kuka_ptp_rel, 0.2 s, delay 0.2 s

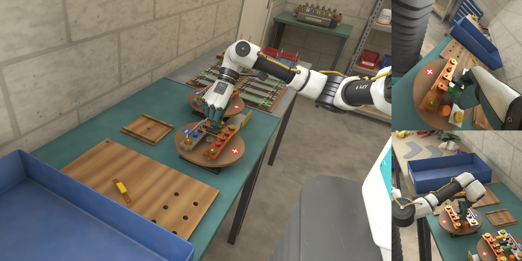R joints 12 59 98 95 -91 -67, 394 -402 95, 0 0 -100, 19 98 0, 4, tips 15 33 124, 16 58 125, 7 45 63, -10 43 56, -22 42 50. Torso joints 396. Base. Camera 279 385 598, 18 -81 -56, -95 -30 12

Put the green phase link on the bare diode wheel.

PTP_REL {A1 0.11, A2 0.17, A3 0.08, A4 0.19, A5 -0.05, A6 0.14}
GRIP(2.6)
SET_thumb({thumb_x -1.2, thumb_y -9.6, thumb_z 2.8})
SET_index({index_x -1.3, index_y 9.0, index_z 3.0})
